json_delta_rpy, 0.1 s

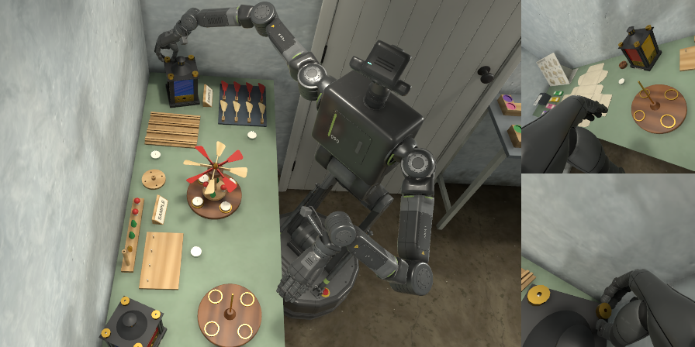R 166 -856 178, 0 1 -100, 71 -71 -1, 23, tips 14 28 124, 24 66 125, 6 66 125, -10 40 65, -22 39 59. L 483 203 287, 0 0 -100, -100 0 0, 96, tips 15 12 123, 21 -106 124, 4 -106 125, -13 -107 122, -28 -104 102. Base. Camera 995 431 1521, -45 -37 -81, -74 67 10

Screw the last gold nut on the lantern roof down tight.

{"right": {"rotation": {"roll": -0.1, "pitch": -0.1, "yaw": 3.4}, "grip": 0.18, "thumb": {"thumb_x": -0.2, "thumb_y": 1.8, "thumb_z": -0.1}}}
